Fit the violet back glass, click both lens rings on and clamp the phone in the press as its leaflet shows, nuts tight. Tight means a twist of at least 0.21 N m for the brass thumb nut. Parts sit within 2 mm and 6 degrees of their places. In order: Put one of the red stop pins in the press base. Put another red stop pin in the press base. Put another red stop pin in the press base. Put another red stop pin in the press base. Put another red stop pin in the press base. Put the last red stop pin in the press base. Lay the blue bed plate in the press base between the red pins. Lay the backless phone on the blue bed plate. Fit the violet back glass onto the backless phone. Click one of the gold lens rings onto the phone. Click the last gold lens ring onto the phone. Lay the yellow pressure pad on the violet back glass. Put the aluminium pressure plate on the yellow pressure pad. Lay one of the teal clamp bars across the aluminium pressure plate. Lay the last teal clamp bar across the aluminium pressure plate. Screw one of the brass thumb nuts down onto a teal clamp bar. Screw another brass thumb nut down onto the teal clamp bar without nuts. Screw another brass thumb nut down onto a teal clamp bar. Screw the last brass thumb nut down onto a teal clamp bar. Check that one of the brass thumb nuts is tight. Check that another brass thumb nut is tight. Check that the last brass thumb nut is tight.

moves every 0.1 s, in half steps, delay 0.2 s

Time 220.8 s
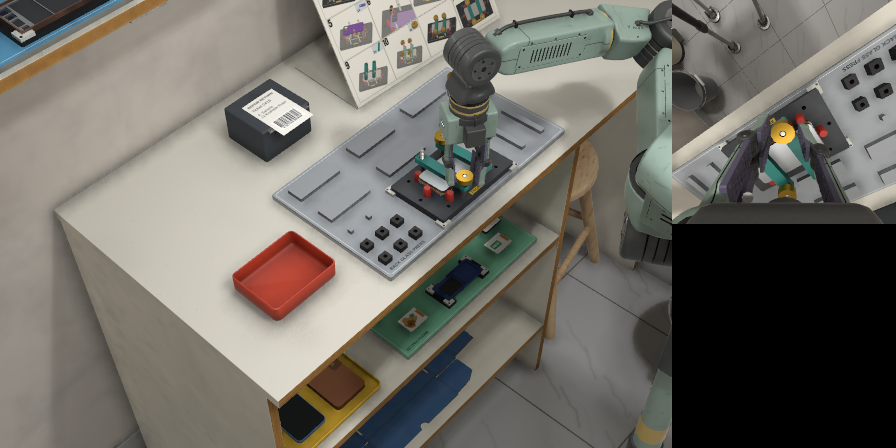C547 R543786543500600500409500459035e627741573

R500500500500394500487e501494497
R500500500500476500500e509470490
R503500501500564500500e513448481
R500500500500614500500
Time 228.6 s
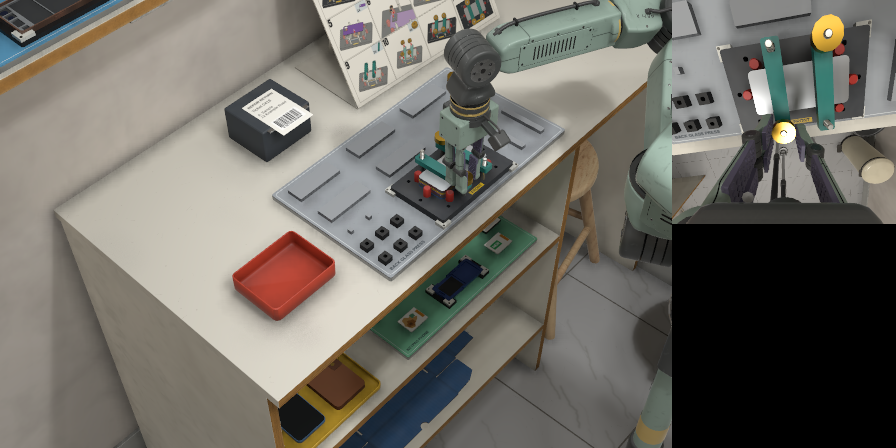C547 R544786543500600500591500541027e630731570

R499500503500624500500e499498498
R499500503502626499500e500488496
R499500503502614499500
R501500502502574499500
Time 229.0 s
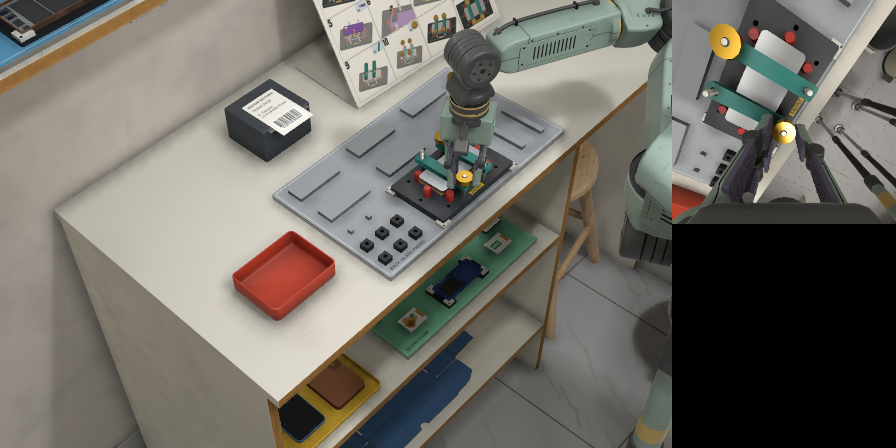C547 R543786543500600499589500454027e630730569

R501500502500530500500
hold
hold
R501500502500452500510
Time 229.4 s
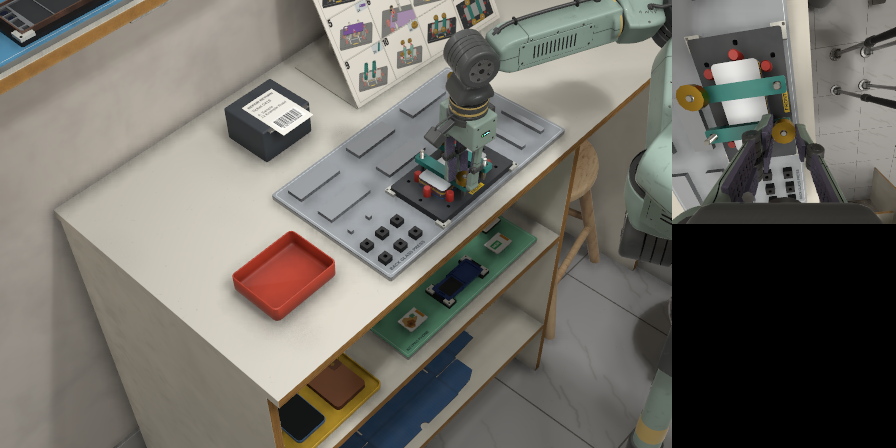C547 R543786543500600499560500420027e630727568

R501500502500406500508e493542518
R501500502500384500500
R501500502502382499500
R500500500500382500500e487552519
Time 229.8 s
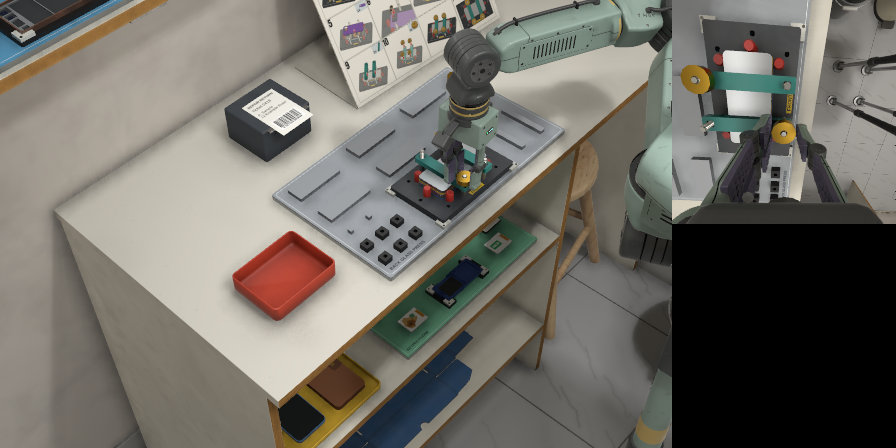C547 R544786543500600500588500452035e629734571

R500500500500398500487e491526509
R500500500500478500500
R500500500502562499500e507458486
R499500498500608500500
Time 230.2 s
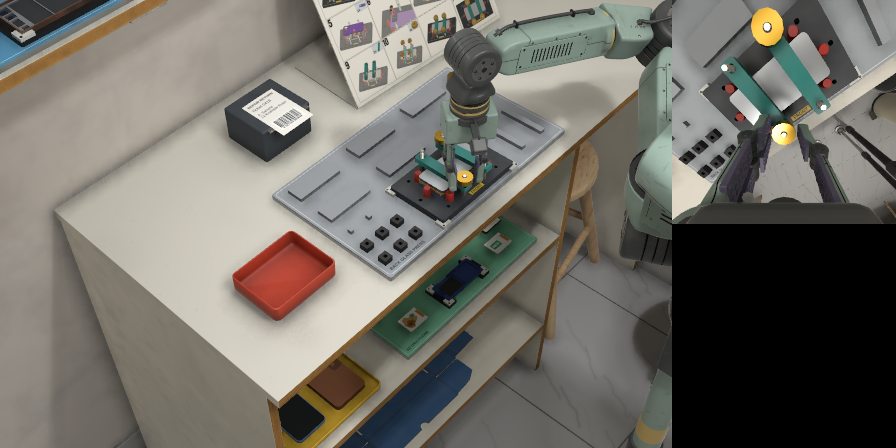C547 R544786543500600500597500524029e628740573

R499500498500618500500e511438475
R497500499500618500493
R497500499500610500500e502478490
R497500499500572500500
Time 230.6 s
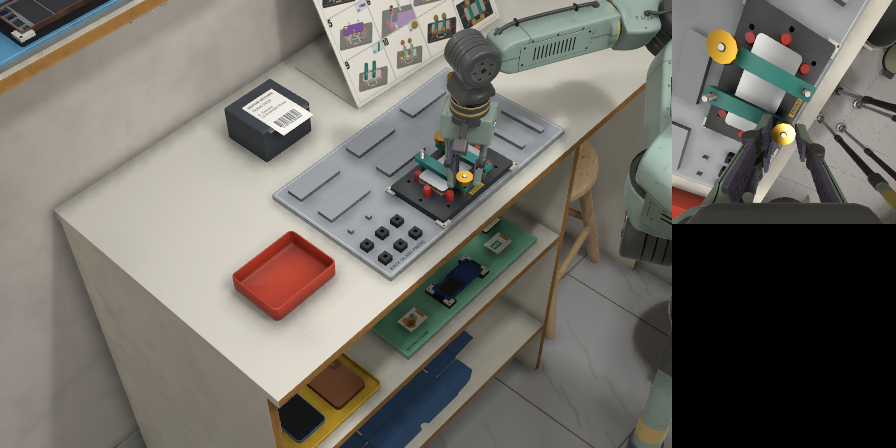C547 R544786543500600500588500452028e630728568

hold
hold
hold
R500500500500500500500
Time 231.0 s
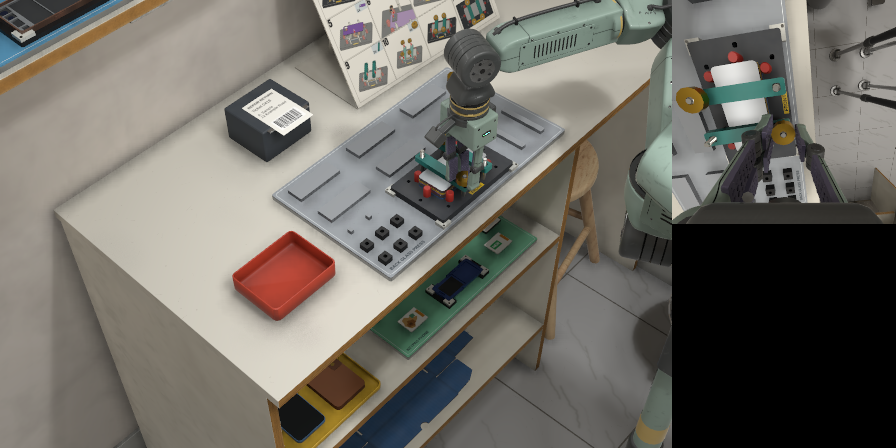C547 R544786543500600500561500420027e630728568

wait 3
R500500500500500500510
R500500500500500500508
hold
hold
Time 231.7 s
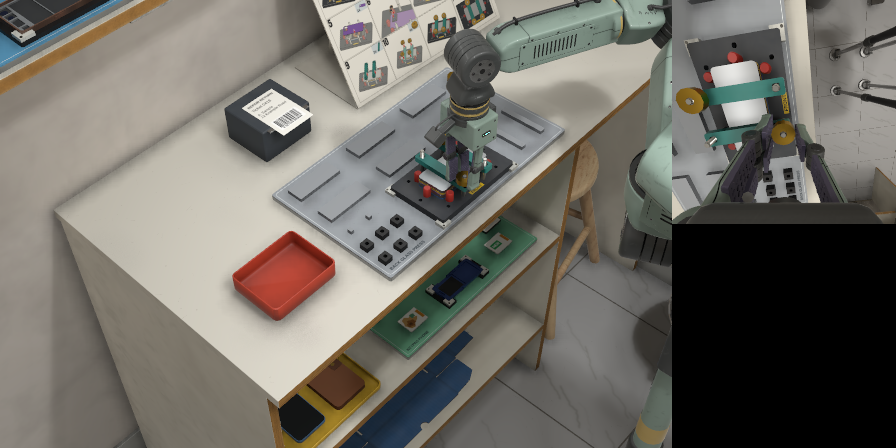C547 R544786543500600500560500420029e630728568

R500498500
R500494500
R498488501
R498482501
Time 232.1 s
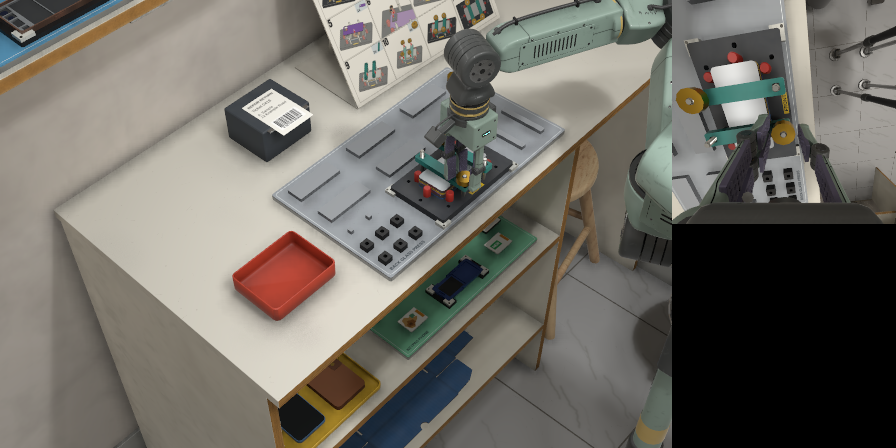C547 R544786543500600500560500420036e630727568

R502478510500488500505
R508482538500456500500
R515488563500430500500
R517494578500416500500e522556514
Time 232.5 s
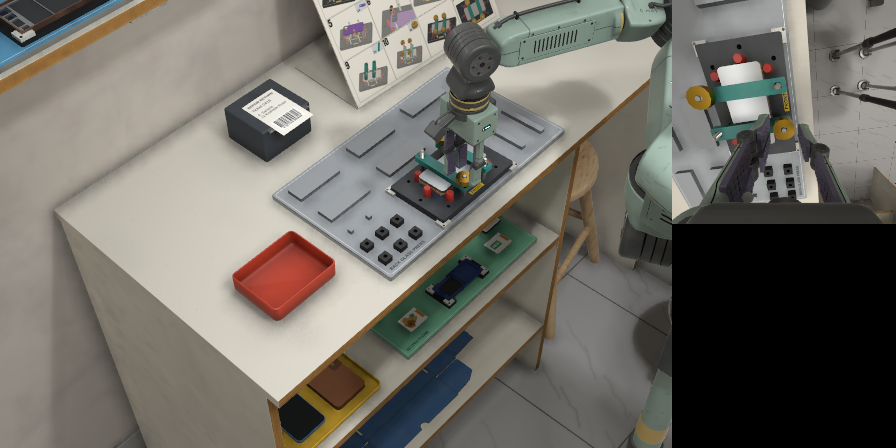C547 R544782545500600500565500424038e631729568

R517498578500412500500e519546509
R518500580500410500500e522518499
R519500577500410500500e520508496
R520500579502410499500e518494492
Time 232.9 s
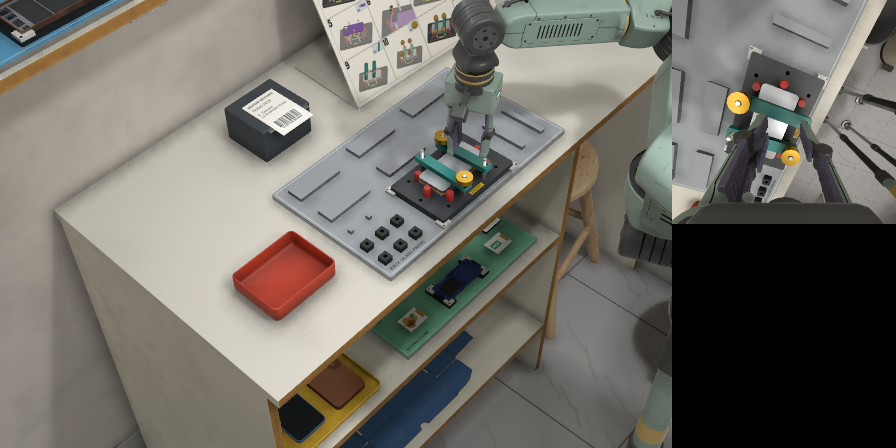C547 R547781559500600500595500468041e635737570

R518502580502410499500e514510498
R518504580502410499500e510502498
R519508577500412500500e510504498
R518506580500410500500e504500498
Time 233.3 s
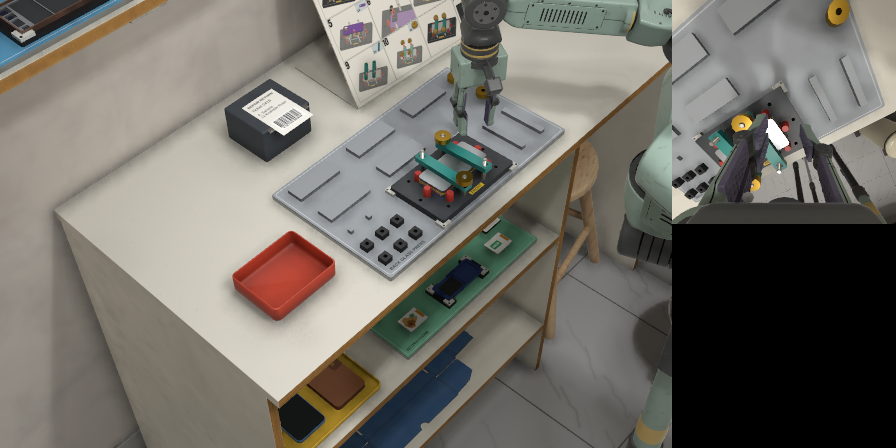C547 R551781577500600499592500539041e639739570

R517508578500410500500e504500498
R518510580503408501500e499508503
R518514580503410501500e496518506
R517518578502410499500e491530510
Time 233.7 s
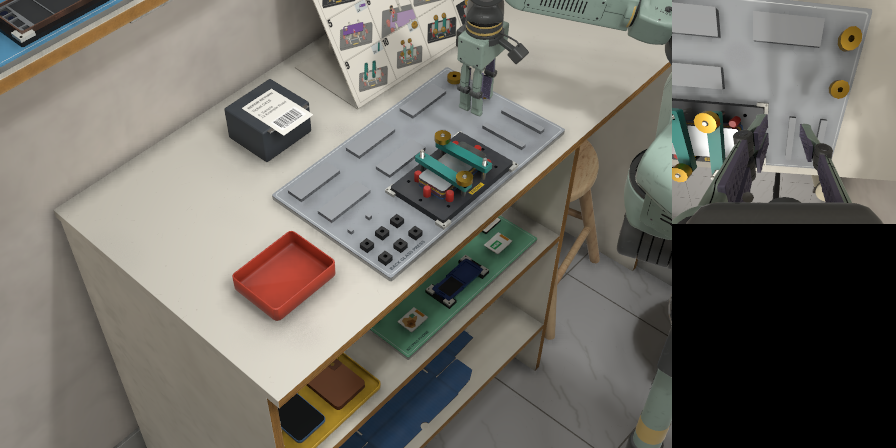C547 R555783594500600499550501587041e640740570

R515526574502414499500e490532511
R514534562502428499500e492526508
R511536545500448500500
R504530524501472502500
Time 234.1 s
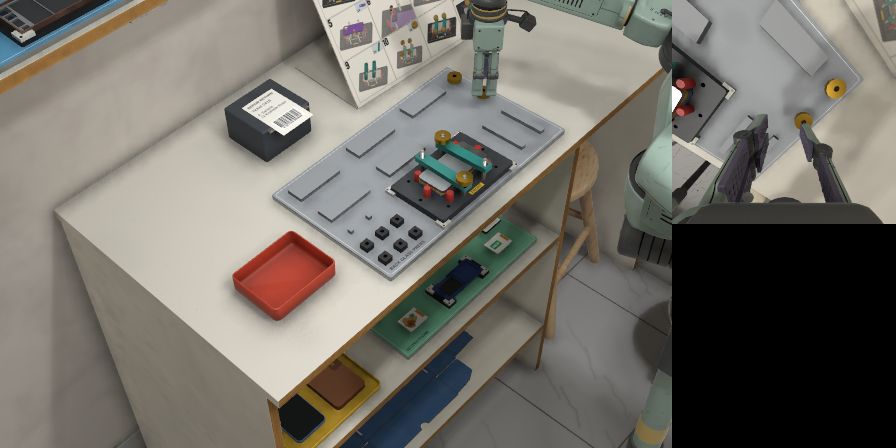C547 R558787610500600500491500600041e638746572

R498520505503492501500
R499510498
hold
R500500500500500500500
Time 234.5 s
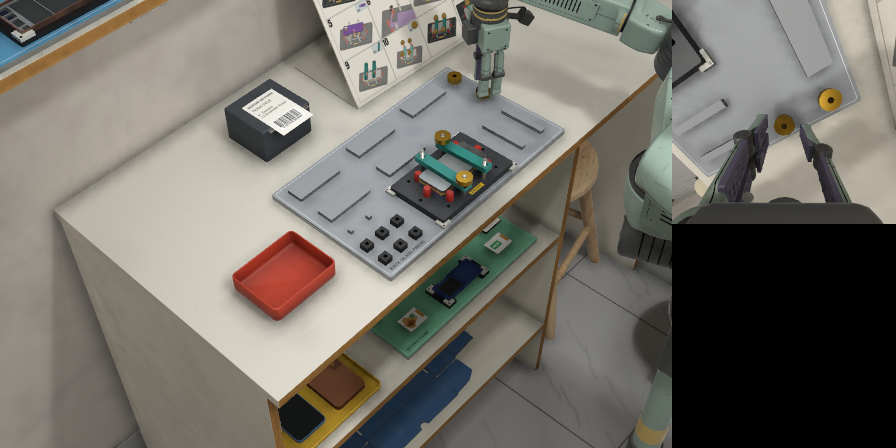C547 R559793614500600500473500596041e638749572

R500500500
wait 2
R498512501
R496524502
R498524501
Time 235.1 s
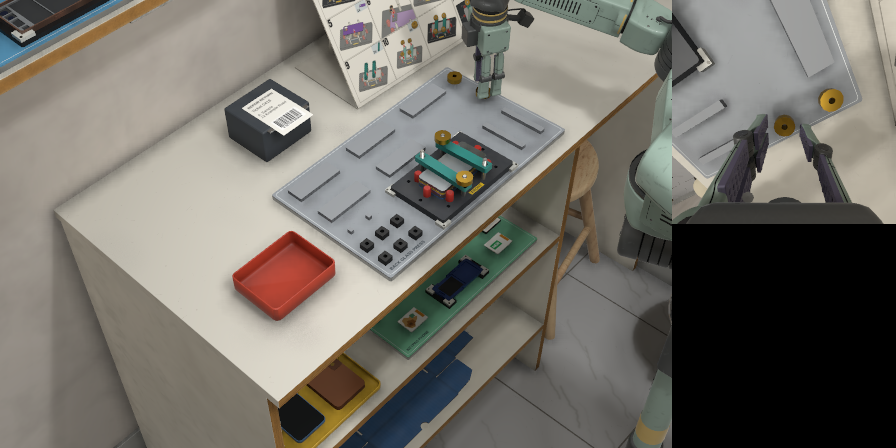C547 R559793614500600500473500596041e638749572

R500516500
R500506500
hold
hold
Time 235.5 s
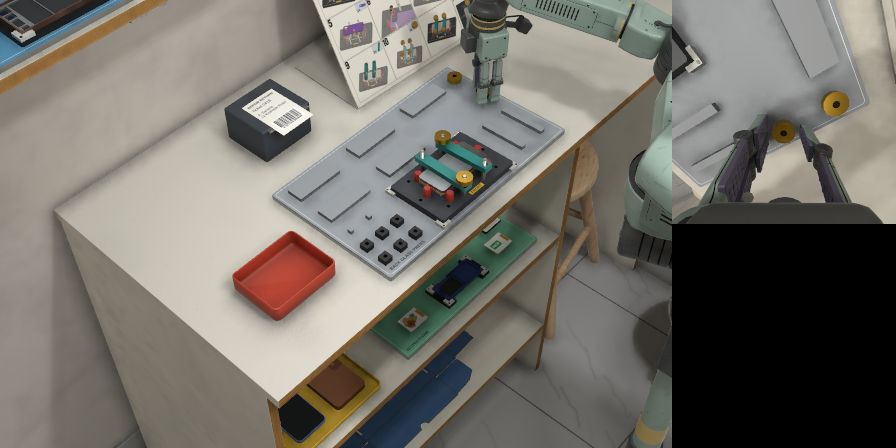C547 R559797614500600500473500596041e638751572

R500500500500500500481
hold
hold
hold
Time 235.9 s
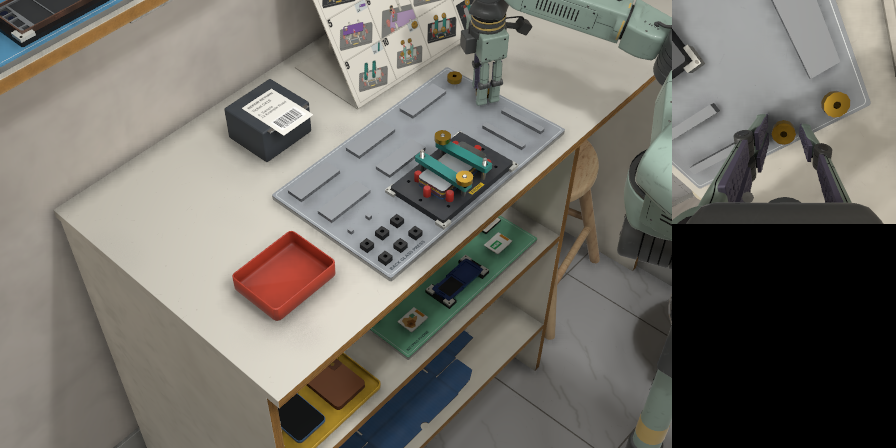C547 R559797614500600500473500596034e638751572

hold
hold
hold
hold
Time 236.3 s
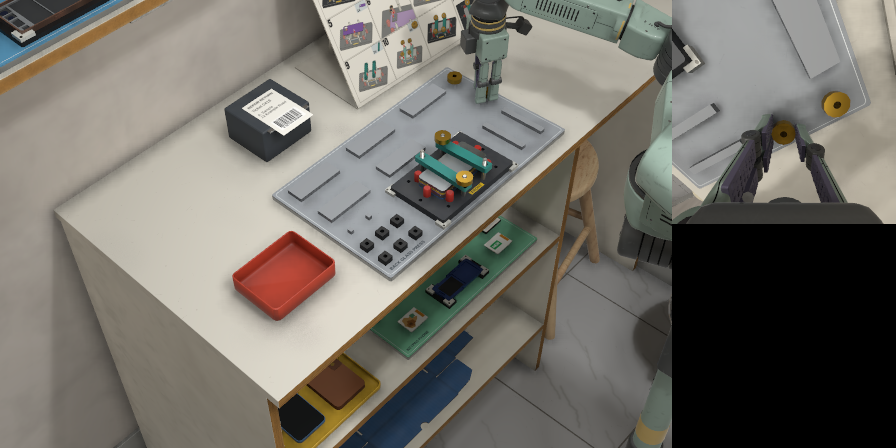C547 R559797614500600500473500596027e638751573

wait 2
R500492500
R499482498500498500500
R499458492500490500500
R497438479500478500500e500448491
R495428454500452500500e508432483
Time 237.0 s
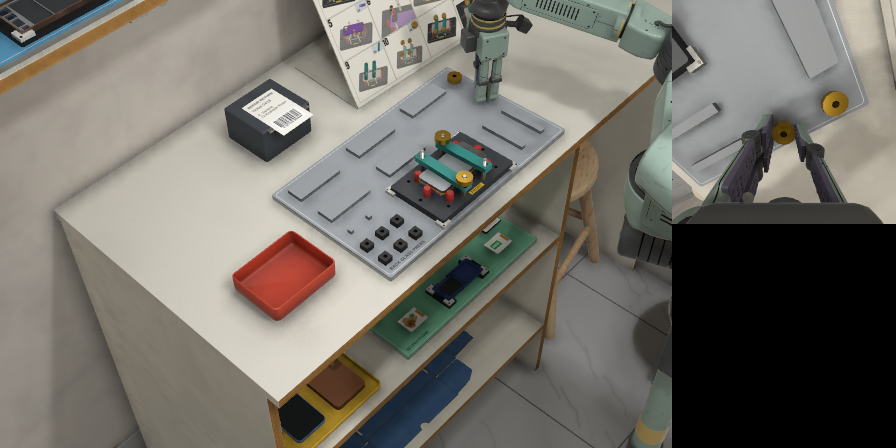C547 R559795614500600500472500596027e637750572

R494432433500428500500e511454486
R494448422497414499500e514470487
R492466418497408499500e515466485
R491482416497408499500e512478488
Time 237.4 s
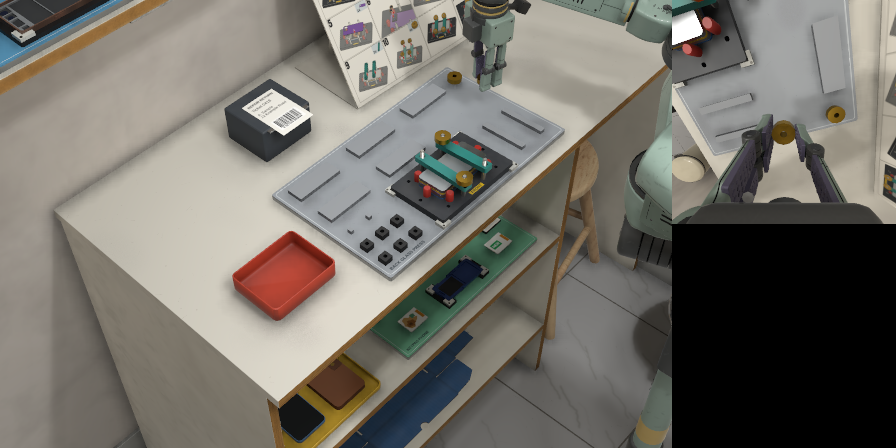C547 R558781603500600501437499578027e640739569

R490492415498408501500e510506498
R491498416498408501500e511498495
R492500418497408499500e506486493
R491500416499408498500e502498499
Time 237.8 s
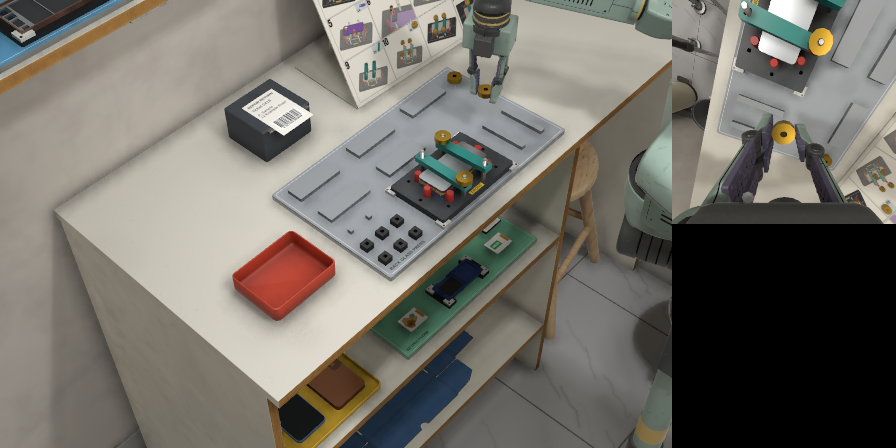C547 R556777586500600501403499523027e643737567

R491500416498408501500e498514505
R492500418498408501500e497496499
R491500416497408499500e492494501
R492506423499416498500e485512511
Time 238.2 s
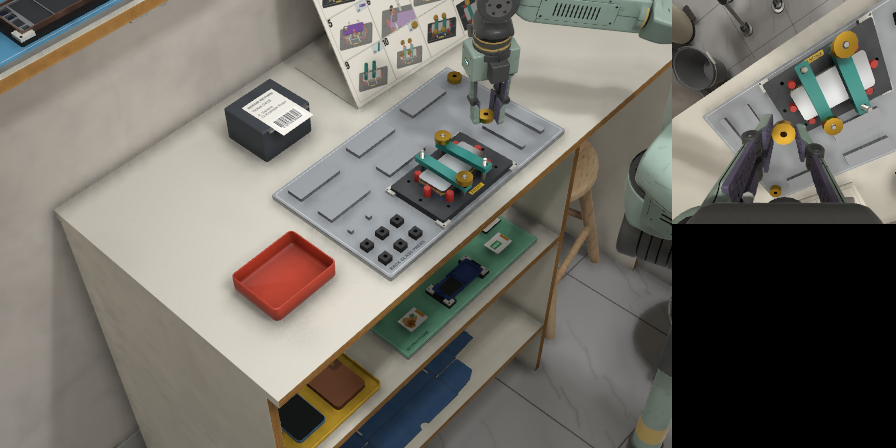C547 R555777569500600500409500458027e643736567

R493512435497430499500e483526516
R496518462498456501500e490524511
R498518486e498516505
R500512500
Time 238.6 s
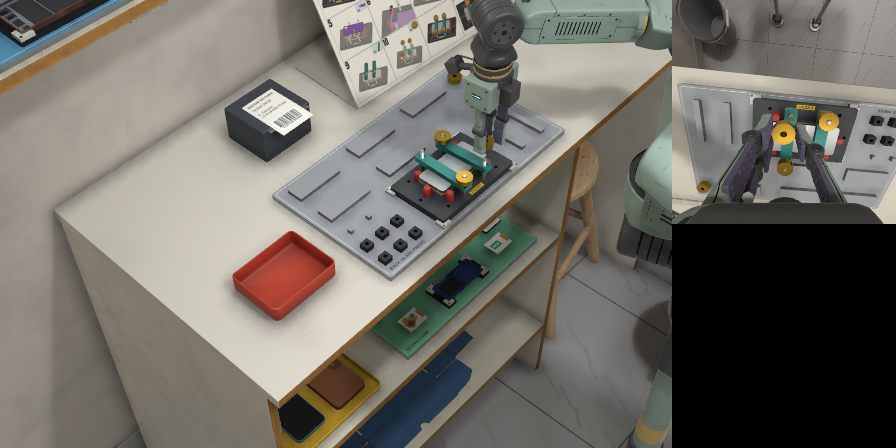C547 R553779554500600500446500416027e640739569

hold
R500500500
hold
hold
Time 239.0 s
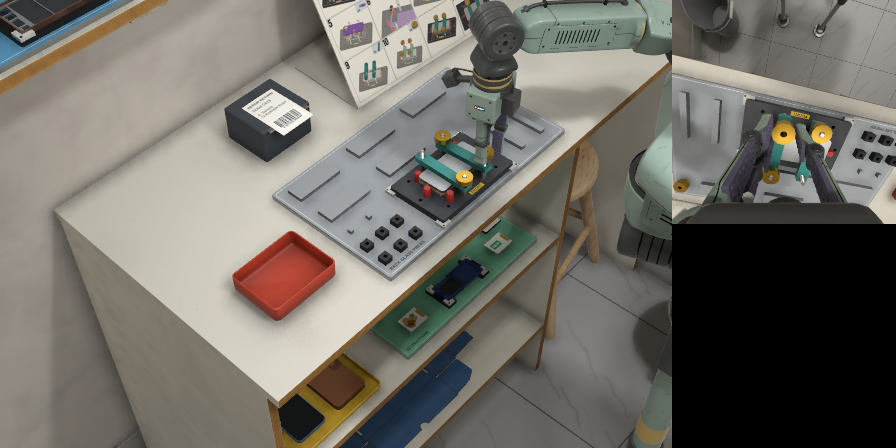C547 R553781553500600500448500414027e640740569

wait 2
R500500500
R499502498
R499506498
R499510498
R500512500
R500512500
R500514500
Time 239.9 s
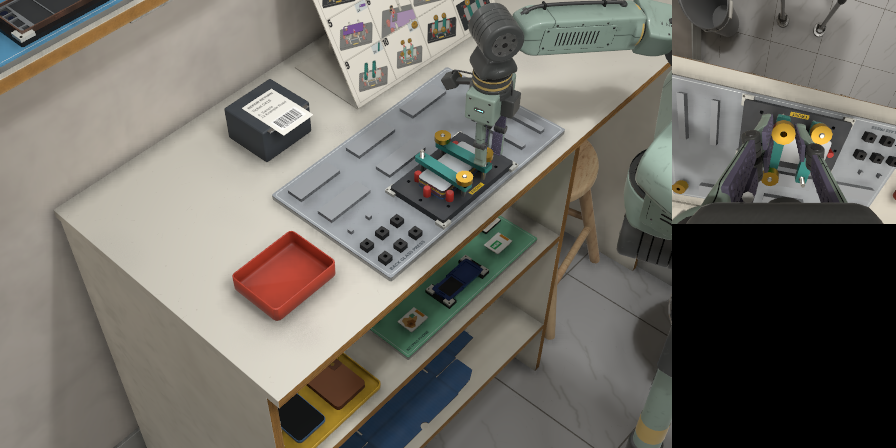C547 R553782553500600500448500415027e640741570

R500510500
R500508500
hold
R500500500
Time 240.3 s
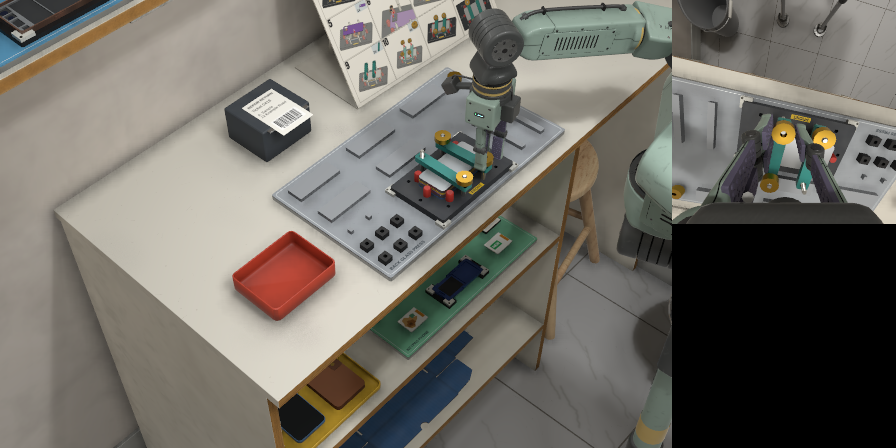C547 R553785553500600500448500414027e640742570

hold
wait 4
R498500501500548500500
R498502501500596500500e509458485
R498502501500620500500e512442477
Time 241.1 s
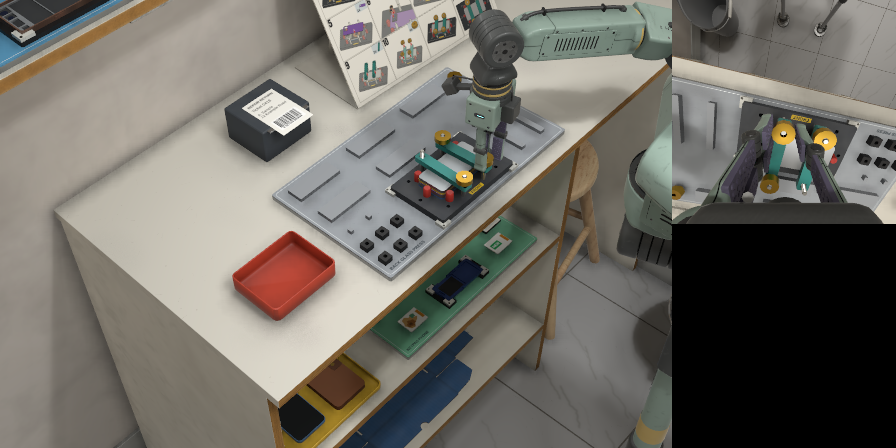C547 R553785553500600500446500416027e640741570

R498502501500624500500e513440475
R498502501500622500500e505468487
R498502501500620500500e500490496
R498502501500622500500e500500500
